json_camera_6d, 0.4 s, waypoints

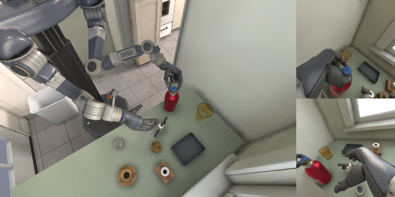R -1 72 646, 61 -16 78, 67 63 -40, 94, tips 15 -8 124, 21 101 126, 4 102 125, -13 102 122, -28 101 104. L 129 -52 680, 6 99 8, -100 6 -3, 13, tips 15 -26 124, 16 -65 125, 6 -44 72, -10 -40 64, -21 -39 57. Camera 736, -1 -53 -85
{"right": {"position": [-0.001, 0.072, 0.646], "rotation": [0.427, -0.762, -0.486, 0.670, 0.628, -0.397], "gripper": 0.094, "thumb": [0.015, -0.008, 0.124], "index": [0.021, 0.101, 0.126], "middle": [0.004, 0.102, 0.125], "ring": [-0.013, 0.102, 0.122], "little": [-0.028, 0.101, 0.104]}, "left": {"position": [0.129, -0.052, 0.680], "rotation": [0.034, 0.083, -0.996, -0.998, 0.065, -0.028], "gripper": 0.013, "thumb": [0.015, -0.026, 0.124], "index": [0.016, -0.065, 0.125], "middle": [0.006, -0.044, 0.072], "ring": [-0.010, -0.040, 0.064], "little": [-0.021, -0.039, 0.057]}}

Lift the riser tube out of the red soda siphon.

{"right": {"position": [-0.001, 0.071, 0.646], "rotation": [0.425, -0.762, -0.489, 0.669, 0.628, -0.398], "gripper": 0.094, "thumb": [0.015, -0.008, 0.124], "index": [0.021, 0.101, 0.125], "middle": [0.004, 0.102, 0.125], "ring": [-0.013, 0.101, 0.122], "little": [-0.028, 0.101, 0.104]}, "left": {"position": [0.129, -0.080, 0.635], "rotation": [0.032, 0.097, -0.995, -0.998, 0.065, -0.026], "gripper": 0.000, "thumb": [0.017, -0.046, 0.118], "index": [0.018, -0.046, 0.119], "middle": [0.006, -0.044, 0.067], "ring": [-0.010, -0.040, 0.059], "little": [-0.020, -0.039, 0.054]}}
